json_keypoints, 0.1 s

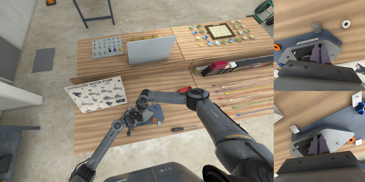R 359 -72 82, -4 4 -100, -25 -97 -3, 9. L 284 22 81, 4 -4 -100, 44 90 -1, 9. Base. Head -12 69. Camera 215 -11 966, 35 -7 -93, -20 -98 0
{"right": {"points": [363.2, -77.0, 201.5, 362.5, -57.8, 82.2, 355.1, -86.0, 81.3]}, "left": {"points": [279.0, 26.5, 200.5, 290.2, 35.4, 80.5, 277.4, 9.2, 80.9]}, "base": [0.0, 0.0, 0.000], "head": [-0.202, 1.200]}

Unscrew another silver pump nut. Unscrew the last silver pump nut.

{"right": {"points": [364.2, -76.4, 201.6, 356.6, -59.0, 82.3, 363.2, -84.8, 81.1]}, "left": {"points": [279.5, 26.8, 200.5, 283.1, 35.6, 80.2, 284.6, 9.1, 81.2]}, "base": [0.0, 0.2, 0.000]}
